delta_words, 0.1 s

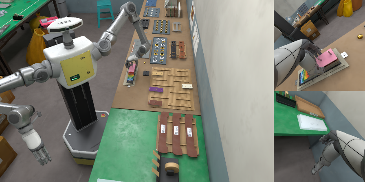R -509 949 559, 0 100 0, 62 0 -78, 104, tips 9 -10 133, 25 112 135, 7 113 135, -11 113 131. L -63 1083 1490, -1 100 0, 99 1 -11, 45, tips 13 -19 134, 26 -81 135, 7 -81 135, -11 -47 61. Base. Camera 1139, -1 68 73, 100 2 0

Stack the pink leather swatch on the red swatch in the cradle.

R right 0 L right 1 down 4 tipaway 0 close 15t499485497i499507499m499507499r500500500 B500500500
